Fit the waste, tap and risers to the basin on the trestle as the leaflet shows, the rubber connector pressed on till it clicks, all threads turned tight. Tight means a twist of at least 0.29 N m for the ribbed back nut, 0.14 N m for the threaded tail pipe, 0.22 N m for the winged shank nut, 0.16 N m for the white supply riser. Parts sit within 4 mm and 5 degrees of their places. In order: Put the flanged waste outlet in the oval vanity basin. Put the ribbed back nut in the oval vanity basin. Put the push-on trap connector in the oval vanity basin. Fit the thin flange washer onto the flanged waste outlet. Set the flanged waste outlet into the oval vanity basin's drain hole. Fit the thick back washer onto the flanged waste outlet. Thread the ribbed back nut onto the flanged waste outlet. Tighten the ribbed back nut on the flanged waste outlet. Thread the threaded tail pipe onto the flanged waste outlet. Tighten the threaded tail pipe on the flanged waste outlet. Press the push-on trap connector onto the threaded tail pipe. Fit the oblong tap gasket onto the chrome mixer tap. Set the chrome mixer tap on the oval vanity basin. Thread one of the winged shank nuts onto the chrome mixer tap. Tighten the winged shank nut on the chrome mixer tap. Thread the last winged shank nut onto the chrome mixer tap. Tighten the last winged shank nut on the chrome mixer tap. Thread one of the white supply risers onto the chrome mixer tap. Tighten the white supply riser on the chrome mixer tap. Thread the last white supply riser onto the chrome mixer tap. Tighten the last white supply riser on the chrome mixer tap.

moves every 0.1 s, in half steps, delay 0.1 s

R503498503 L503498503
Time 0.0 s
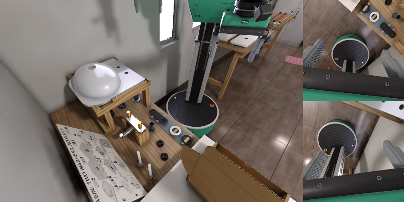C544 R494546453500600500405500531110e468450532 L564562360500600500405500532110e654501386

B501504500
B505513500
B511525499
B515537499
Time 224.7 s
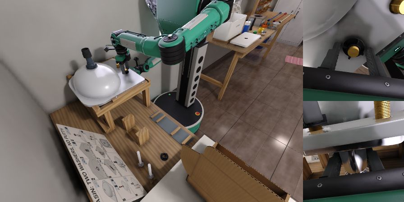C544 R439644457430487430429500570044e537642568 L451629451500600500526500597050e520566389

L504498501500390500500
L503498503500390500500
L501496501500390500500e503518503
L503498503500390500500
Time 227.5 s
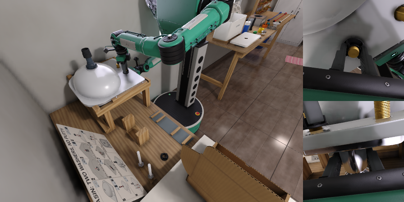C544 R439644457430487430429500570044e537642568 L451630451500600499523501597026e519566389

L504498501501610499500
L504498501501610499500e497486500
L504498501500610500500
L504498501500612500500
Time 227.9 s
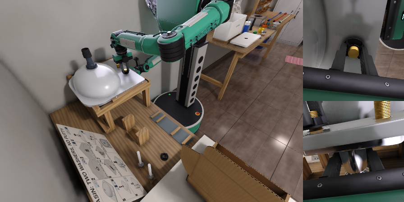C544 R439644457430487430429500570044e537642568 L451630451500600500588500547026e519563389

L504498501500612500500e497488500
L504498501500612500500
L504498501500612500500
L504498501501610499500e496488502
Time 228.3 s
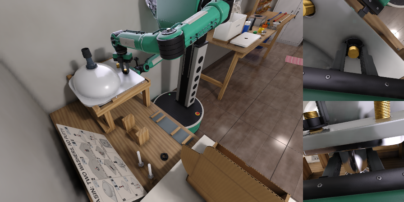C544 R439644457430487430429500570044e537642568 L451630451500600500593500464026e518560389

L504500501501610499500
L504500501500610500500
L504498501500586500500
L504498501500542500500
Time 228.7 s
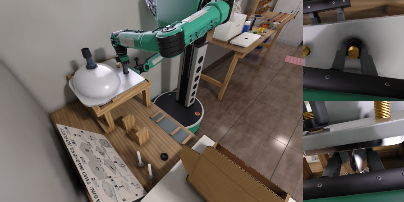C544 R439644457430487430429500570044e538643568 L451630451500600500537500407026e518558389

hold
hold
L504498501500498500524
hold
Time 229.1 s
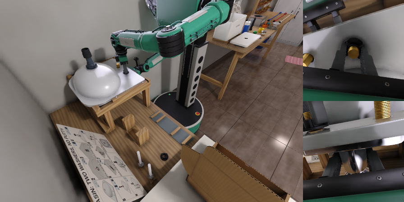C544 R439644457430487430429500570044e537643568 L451630451500600500527500404026e518558389

hold
hold
L501498501500492500500
L501498501500456500500e497496503
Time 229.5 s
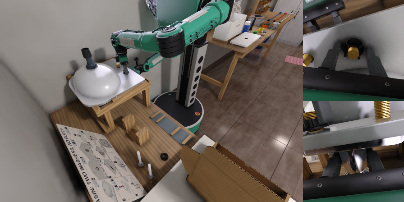C544 R439644457430487430429500570044e537643568 L451630451500600500528500404050e518558389

L503496503500418500500
L504496501499402501500
L504498501499400501500
L503496500500398500500
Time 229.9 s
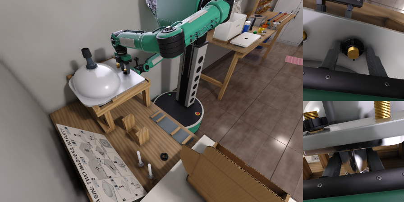C544 R439644457430487430429500570044e537642568 L451630451500600500578500438050e518559389

L503498500500398500500e499506501
L503498503500400500500
L503496503500400500500
L503498500500398500500
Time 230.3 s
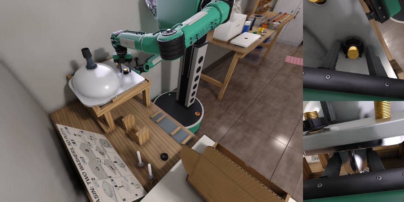C544 R439644457430487430429500570044e537643568 L451630451500600500599500511050e519561389

L504498501500398500500
L503498503500400500500e500510503
L503498503499398499500
L503498503499398499500
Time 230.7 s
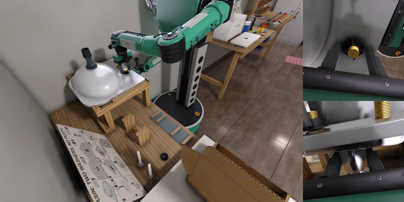C544 R439644457430487430429500570044e537642568 L451630451500600500570500572050e519564389

L504498501500400500500
L503496500499398501500e503512500
L504498501499406501500
L503498503500442500500
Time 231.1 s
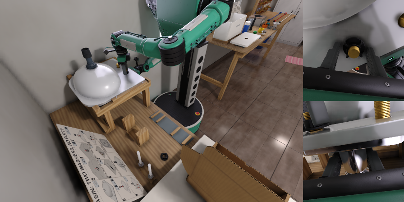C544 R439644457430487430429500571044e537642568 L451630451500600500489500599050e520567389

hold
hold
hold
L503496503500500500470
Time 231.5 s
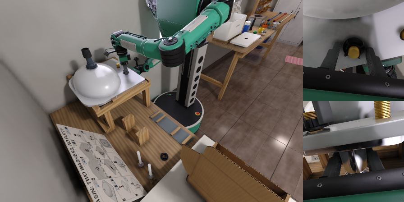C544 R439644457430487430429500571044e537642568 L451630451500600500473500596050e520568389

hold
hold
hold
L503498500499526501500
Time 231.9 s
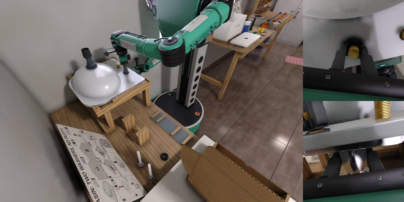C544 R439644457430487430429500571044e537642568 L451630451501600500473500596026e520568389

L503498500500572503500e499488499
L503498500501602501500
L501498501500608500500
L503498503500610500500e493480502
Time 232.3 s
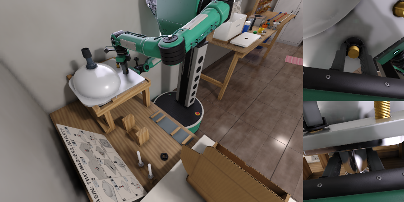C544 R439644457430487430429500571044e537642568 L451630451500600500530500595026e520566389

L503498503500612500500
L503498503500612500500
L503498503500610500500
L503498503500610500500e497486500
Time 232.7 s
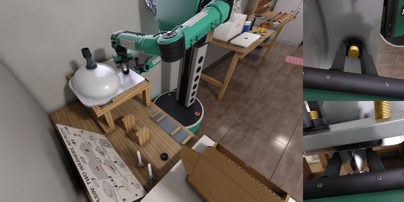C544 R439644457430487430429500571044e537642568 L451631451500600500592500540026e519563389

L503498503500612500500
L503498503500612500500
L504498504500612500500e496488502
L504498504500612500500
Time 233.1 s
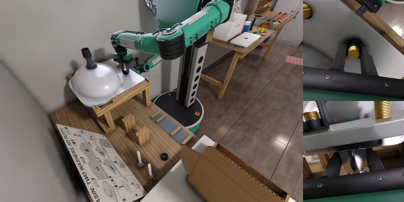C544 R439644457430487430429500571044e537642568 L451631451500600500590500456026e518560389

L506498503501610499500
L506498503501610499500e500494500
L506498503500612500500
L506498503500586500500
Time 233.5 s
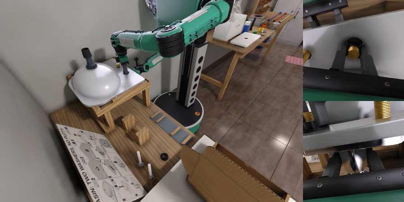C544 R439644457430487430429500571044e537642568 L451631451500600500526500403026e518558389

L504498501500540500500
L504498501
hold
hold
L504498501500506500531
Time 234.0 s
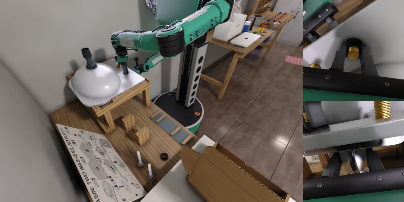C544 R439644457430487430429500570044e537642568 L451631451500600500500500400027e518557389

hold
hold
hold
L504478498500498500500
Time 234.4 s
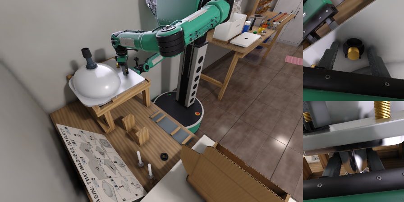C544 R439644457430487430429500570044e537642568 L451631451500600500498500400058e518557389

L505440494500494500500e505464491
L517430470500480500500e522458476
L537452430501454499500e556474451
Re498502496 L550478402501436499500e575488439
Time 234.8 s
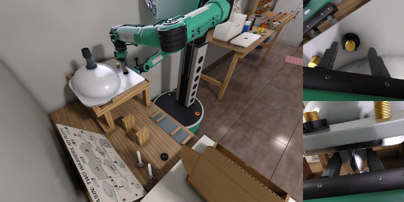C544 R439644457430487430429500570044e537642568 L452621448500600500505500400058e520551386

L551492395500430497500
L552502396500428497500
L549506396500428500500
L549518399500430500500e583504460
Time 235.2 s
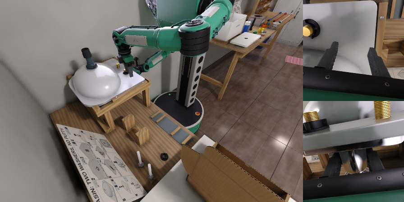C544 R439644457430487430429500570044e537642568 L463619425501600501555500416058e539550373

L547526399499430499500
L545532400499430499500
L544538402500430500500
L543546403500430500500
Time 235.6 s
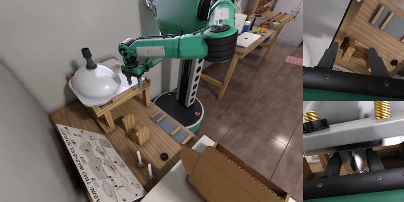C544 R439644457430487430429500570044e537643568 L473625402500600501590500457058e557552365

L543550406499432499500e553520489
L543552409497432500500e548518492
L544554410497430500500e545524495
L546558412497430500500e541526497
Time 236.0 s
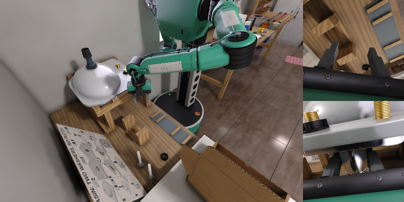C544 R439644457430487430429500570044e537642568 L482637380500600502599500510058e571557362

L546560415497430500500e534524499
L546562417499430499500
L549562417499430499500
L550564421499432501500
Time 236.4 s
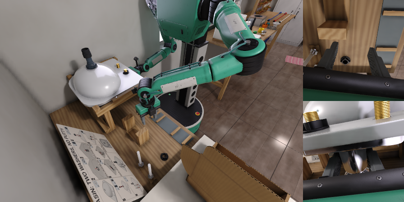C544 R439644457430487430429500570044e537642568 L492651360500600501579500561058e580563362

L551566424499430501500
L549568429499432499500e507530507
L548568430499436499500e499530507
L540562439497444500500e495532509
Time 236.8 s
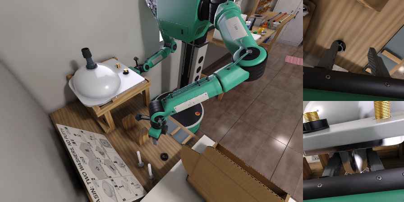C544 R439644457430487430429500570044e537642568 L503667342500600501536499593058e584570363

L531556455499458501500e489532509
L519538474499474501500
L510516493
hold
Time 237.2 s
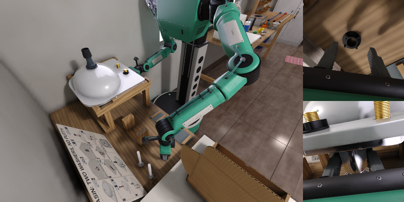C544 R439644457430487430429500570044e537642568 L510680332500600501504499600058e583576365

hold
hold
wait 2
L497494503
hold
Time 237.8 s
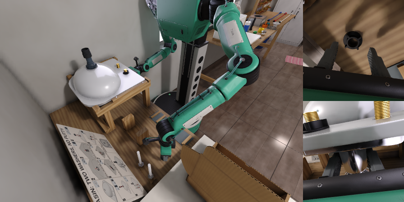C544 R439644457430487430429500570044e537642568 L510680331500600500503500600058e583576365

hold
hold
L501514501500498500500
L503530500500496500500
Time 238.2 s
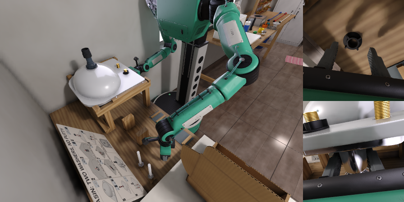C544 R439644457430487430429500570044e537642568 L510680331500600500503500600058e583576365

L503532500
L501524501
L500514503
hold
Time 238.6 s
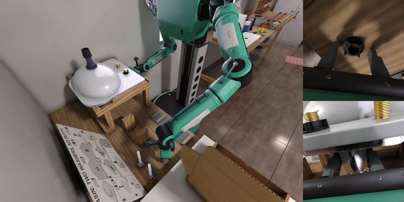C544 R439644457430487430429500570044e537642568 L510687331500600500501500600058e580581366

hold
hold
L503496503500500500463
hold
hold
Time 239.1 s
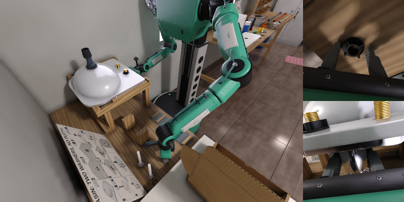C544 R439644457430487430429500570044e537642568 L510687331500600500501500600039e580581366

hold
hold
hold
L496478510499496499500
L488444525499490499500
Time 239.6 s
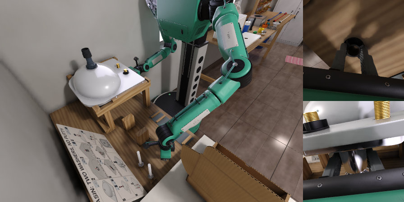C544 R439644457430486430429500570044e537642568 L510687331500600500501500600026e580581366

L478422545500484500500
L467418565500476500500e504456487
L458418578501470499500
L455418581503470497500
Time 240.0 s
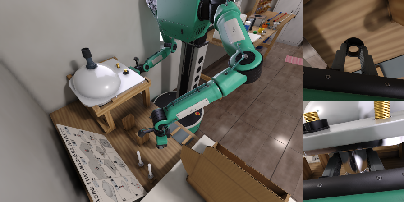C544 R439644457430486430429500570044e537642568 L504671342500600499486501599026e583573364

L455420581501468499500
L455422584501468499500
L456426587501468499500e464472497
L454426585501466499500e457472499
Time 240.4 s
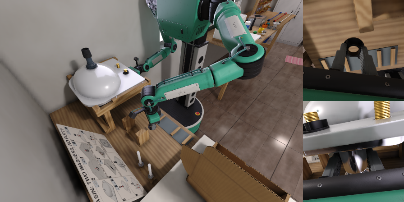C544 R439644457430486430429500570044e537642568 L493654360501600500462500593026e581567363

L453428587501464499500
L454432588501464499500
L454434591501464499500
L453434593501462499500
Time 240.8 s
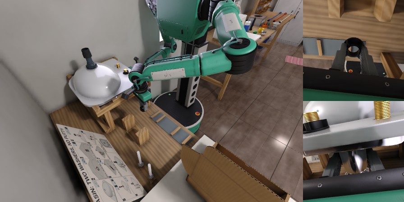C544 R439644457430486430429500570044e537642568 L483639379502600501438500579026e572562363

L452438594501460499500e434480513
L450444596500460500500e431478516
L449448597501460501500
L449452597501458501500
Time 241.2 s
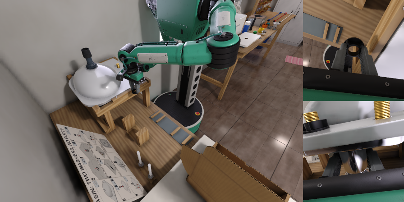C544 R439644457430486430429500570044e537642568 L471626400502600502417500556026e558557365

L449460600499458501500
L446466603499460501500e414492540
L445472604500460500500e410488548
L445480604499460501500
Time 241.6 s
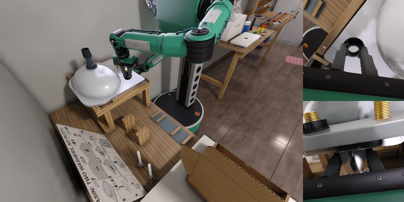C544 R439644457430486430429500570044e537642568 L459618422501600502404500528026e541555372

L448486604499462501500
L446490606499462501500
L445496604497462500500e420504573
L448502601497464500500e423498578
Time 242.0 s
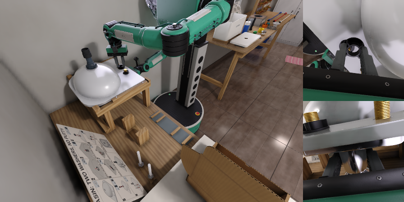C544 R439644457430486430429500570044e537642568 L446615445501600501400501498026e521555386

L456510587497468503500e438506571
L466520567497474503500
L481520542500484503500
L495510517501494501500
